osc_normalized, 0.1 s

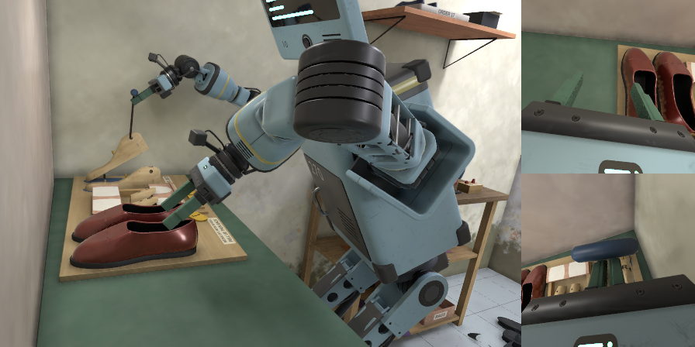R 621 -436 293, 77 19 -60, 19 -98 -7, 5. L 490 185 153, 73 6 -68, 8 -100 -1, 78. Base. Camera 485 849 423, -23 -94 -26, -97 21 11

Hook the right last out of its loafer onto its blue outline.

[-0.053, -0.009, -0.062, 0.000, 0.000, 0.000, 1.00, -0.008, 0.078, 0.023, -0.015, 0.040, -0.016, -0.41, 0.000, 0.000, 0.000]
